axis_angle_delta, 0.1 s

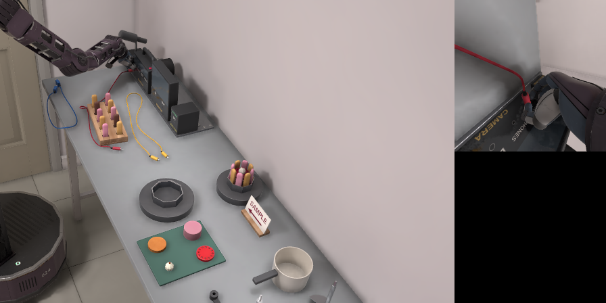R 623 -223 49, 46 -53 -71, 42 84 -34, 2, tips 14 28 90, 16 48 91, 5 38 53, -9 36 47, -19 35 42. Base. Camera -884 -1508 1295, 68 35 -64, 54 -84 11

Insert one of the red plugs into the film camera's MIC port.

position: -0.1 0.0 -0.1; rotation: 0.40 0.80 -0.45 0.3; gripper: 0.8; thumb: 0.0 -0.5 0.0; index: -0.1 0.5 0.0; middle: 0.0 0.0 0.0; ring: 0.0 0.0 0.0; little: 0.1 0.0 0.1
base: 0.0 0.0 0.0
